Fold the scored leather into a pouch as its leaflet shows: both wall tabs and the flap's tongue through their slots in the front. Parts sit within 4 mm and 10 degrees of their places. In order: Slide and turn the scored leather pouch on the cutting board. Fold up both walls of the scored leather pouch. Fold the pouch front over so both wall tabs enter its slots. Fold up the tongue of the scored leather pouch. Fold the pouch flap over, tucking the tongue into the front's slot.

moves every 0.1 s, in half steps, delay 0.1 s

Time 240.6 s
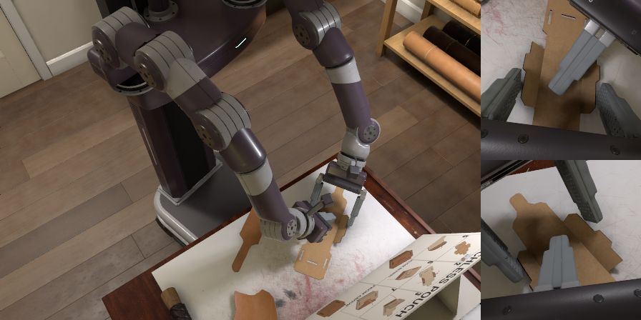C554 R538773394558570541558500419000e478675395 L537772395465570438410491542081e530679466

L493496503496500489500
L492498509494500487497
L500504514495500491500
L505512519499500496500
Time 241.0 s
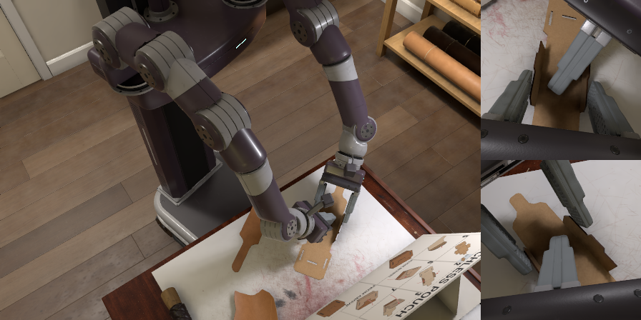C554 R538773394558570542558500419000e478675395 L536772396470571436409499542069e528677468

L507514517
L506514513
L503510509
hold
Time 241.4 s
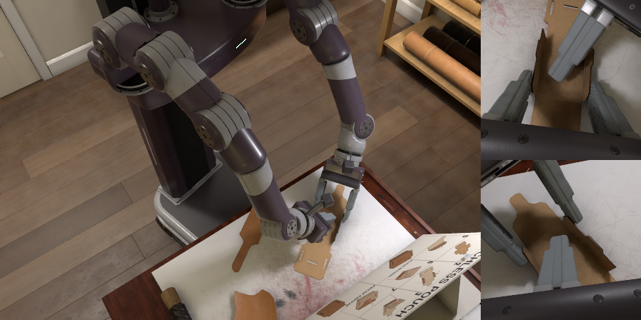C554 R538773394558570542558500419000e478675395 L537775399470571436409500542069e529679469

hold
hold
L500498500500500500497
R495510503
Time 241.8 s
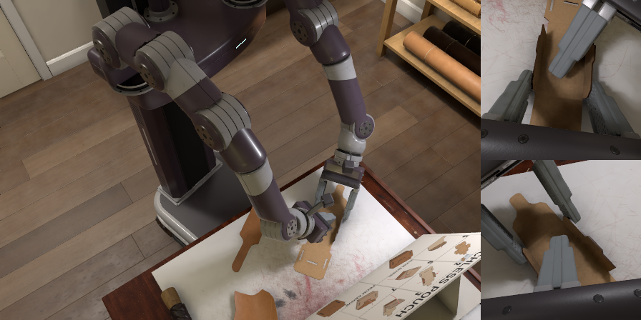C554 R538773394558570542558500419000e478675395 L537775399470571436409500542069e528679469

R494498499499502504500 L500498500500500500497
R491482490497508504500 L498500500500500500497
R490472476497518508500
R487470467496528510500 L498498502500500500497
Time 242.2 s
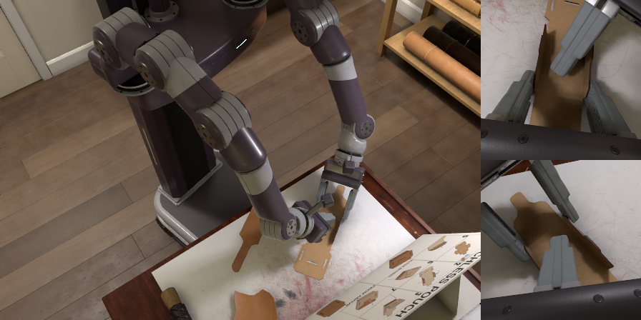C554 R537771393559571538555500416000e477669395 L537775399470571436409500542064e528679469

R485474459496532511500
R482480452498534512500 L500498502500500500497
R480484448498534512500
R477486443496534511500
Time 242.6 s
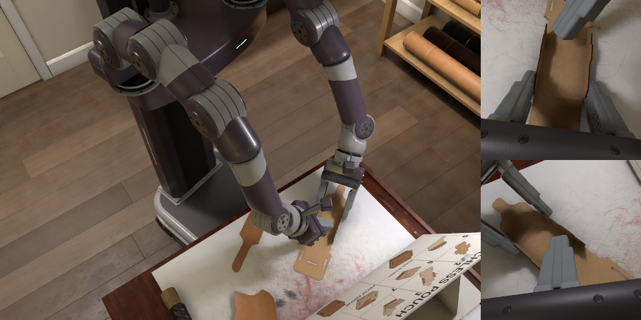C554 R534766383560577523533503406000e475661394 L537775399470571436409499542061e528679469

R476490441496534511500
R476494439496534511500
R476496441496532511500
R476498441496534511500
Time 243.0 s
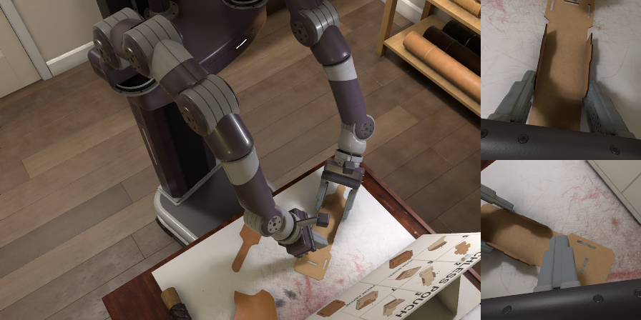C554 R529765370557582507508502400000e473658392 L537775399470571436409500542061e528679469

R477502445496534513500
R478506450496534513500
R481508456496534511500
R484510465496534511500
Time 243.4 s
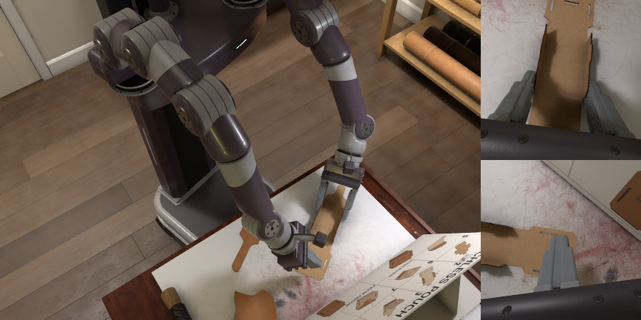C554 R524766358549587492484500401000e472657391 L537775399470571436409500542061e528679469

R486510473494530511500
R491510484494526509500
R495506493497518506500
R496506499499512504500
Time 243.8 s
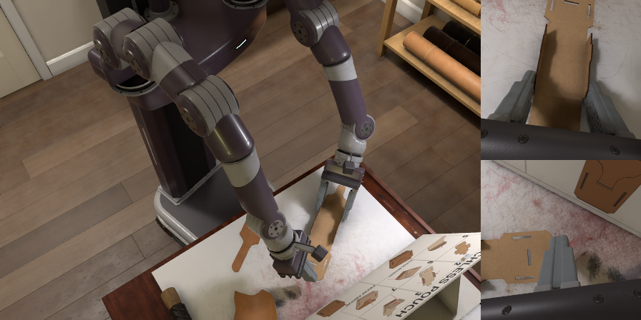C554 R522768353540589480464496407000e474658392 L537775399470571436409500542061e528679469

hold
R500500502498502502500
hold
hold
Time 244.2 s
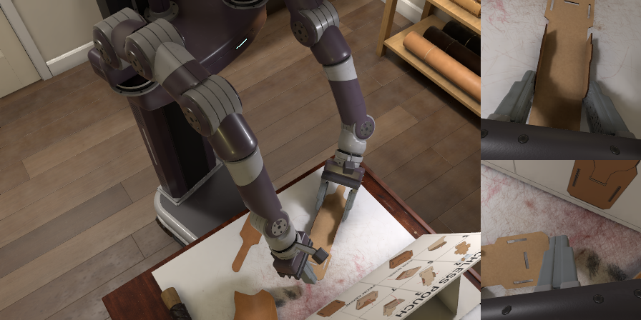C554 R522769353538590478460495408000e475658392 L537775399470571436409500542061e528679469

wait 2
L499498504
hold
L497496504
hold
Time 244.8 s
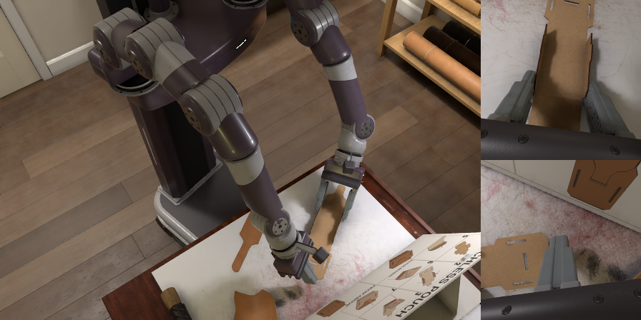C554 R522769353538590478460494408000e475659392 L537775399470571436409500542061e528679469

hold
hold
R497512508500502500500
R496524511
R496528510
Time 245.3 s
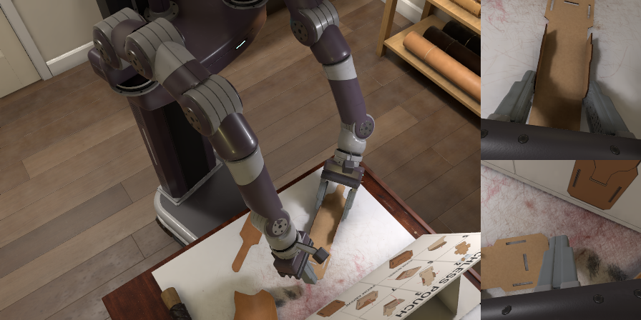C554 R522771354538590478460495409000e475661393 L537775399470571436409500542061e528679469

R497522506 L500498502
R497512504
hold
hold
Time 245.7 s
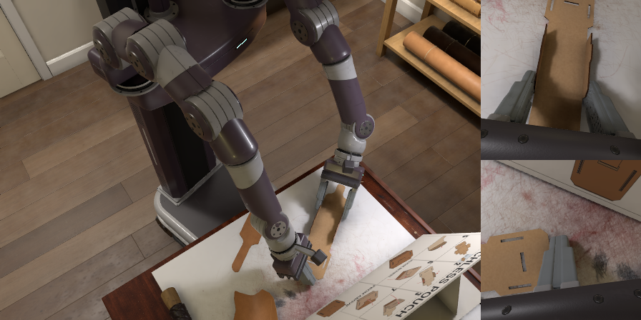C554 R521774354538590478460495409000e475664393 L537775399470571436409500542061e528679469

hold
R501500506 L500500502
R503500509
R504498513
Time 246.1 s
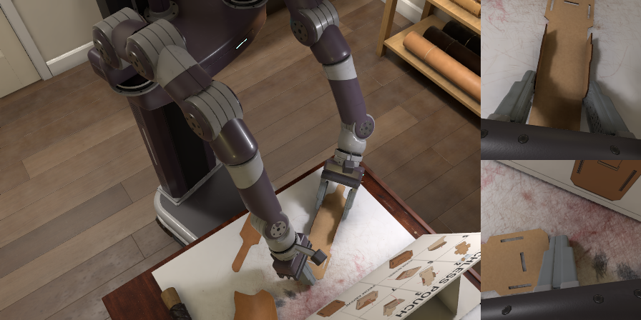C554 R521774354538590478460494409000e475664394 L537775399470571436409500542061e529679469

R504496513
R503490509
R501482506500500498500 L498498500
R501472508
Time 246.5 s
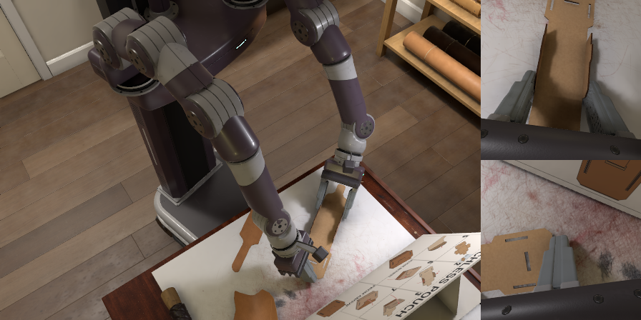C554 R522773356538590478459494409000e475662395 L537775400470571436409500542061e529679470

R502464511501500496500
R506458515499500496500
R507458519
R508464524
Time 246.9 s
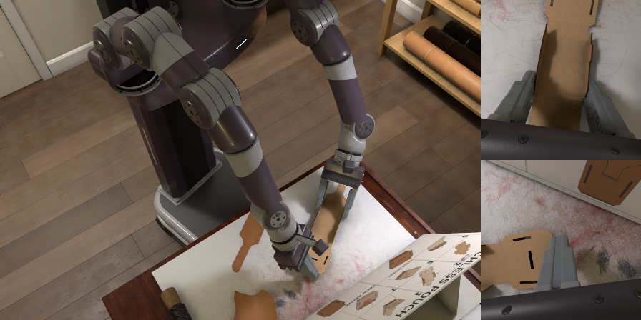C554 R523766357539589477459494409000e474656398 L537775400471571436409500541061e528679470

R508470526500498498500
R507480519
R503492509501500496500
R492510488505500493500
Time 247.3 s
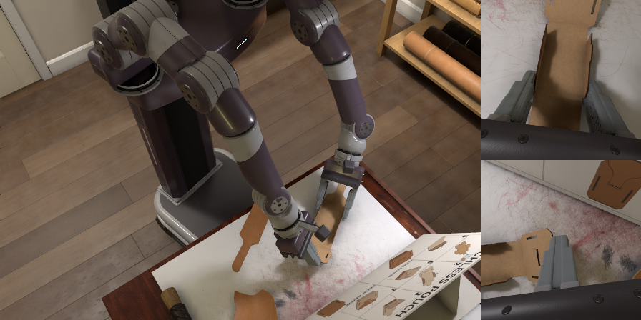C554 R524761361540588476460494409000e474652400 L537775400471571436409500541061e528679469

R483524471510500491500
R481542468510500491500
R484550475508500491500
R492546488507500493500
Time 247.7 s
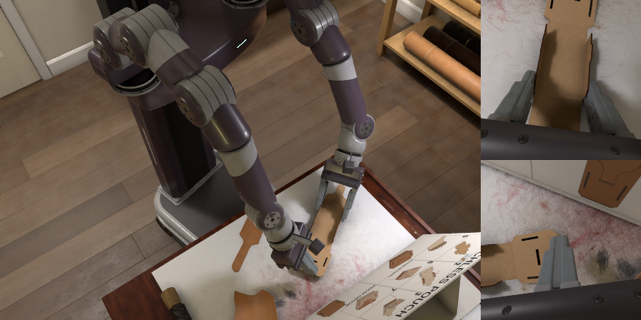C554 R522768355545587482460502409000e471660392 L537775399470571436409500542061e528679469

R498534500507500493500
R501518508507500495500
R504502511509500495500
R504486511516500491500
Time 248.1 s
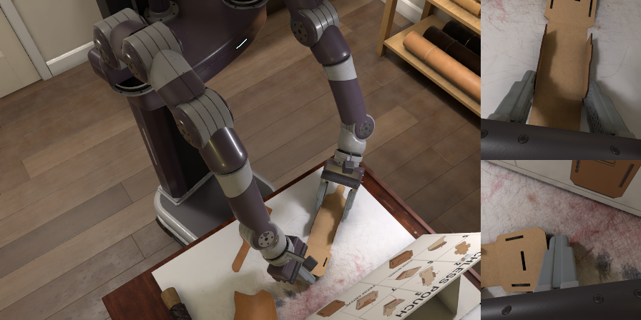C554 R522774355549586487460509409000e471665390 L537775399470571436409500542061e528679469

R502476511524502488500
R504466513531500485500
R505462519535500486500
R508462526535500486500
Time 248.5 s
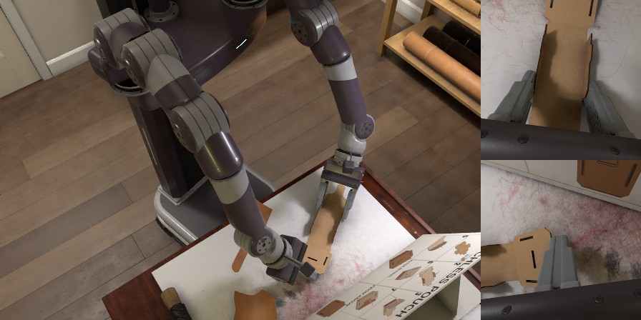C554 R523769357556583503461529413000e468663385 L537775399470571436409500542061e528679469

R511464530533500485500
R514470535527500486500
R516482537520500489528
R513506533507500497500
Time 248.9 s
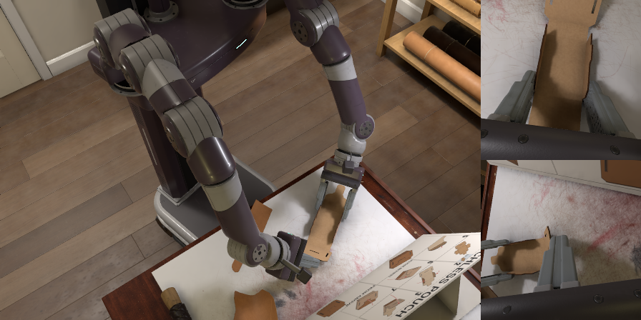C554 R525762363564575520465551422000e467662384 L537775399470571436409500542061e528679469

R510530524493498503500
R509538520483498507500
R507536517476500508500
R504526511476500510500
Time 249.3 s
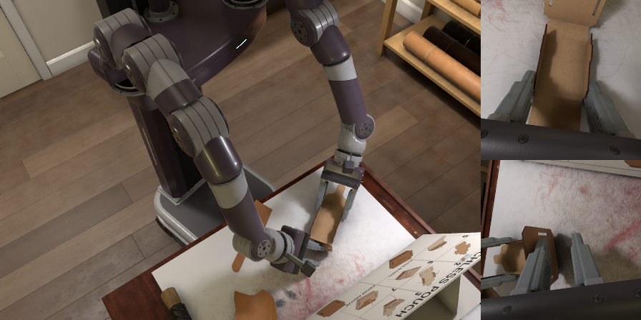C554 R528768368562577516464546419028e471665387 L537775399470571436409500542061e528679469

R501518508480500509500
R499508504
R499502506
R502494511511500496500
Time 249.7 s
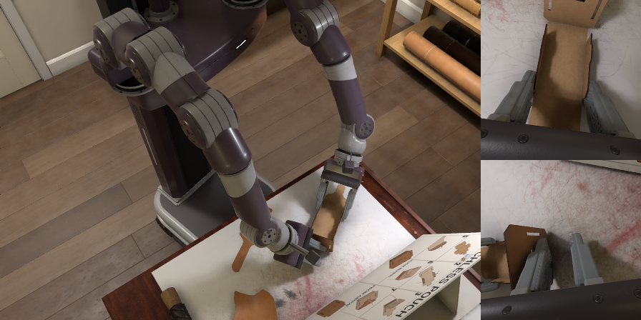C554 R528772369558581507462535414028e473664390 L537775399470571436409500542061e528679469

R507488519522500490500
R508490524528500489500
R509492528526500488500
R509494528522500490500
